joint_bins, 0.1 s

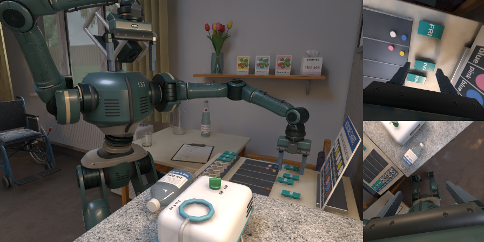R joints 152 20 -110 87 -33 99 -119, 347 -63 1284, 0 0 -100, 0 -100 0, 110. L joints 97 55 -116 59 104 -75 -64, 531 487 901, -1 -1 -100, 90 43 -1, 66. Torso joints 392. Base. Camera 999 -333 1287, -81 54 -23, 56 83 0

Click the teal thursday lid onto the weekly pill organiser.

128 128 128 128 128 128 128 255 128 128 128 128 128 128 128 153 128 128 128 128
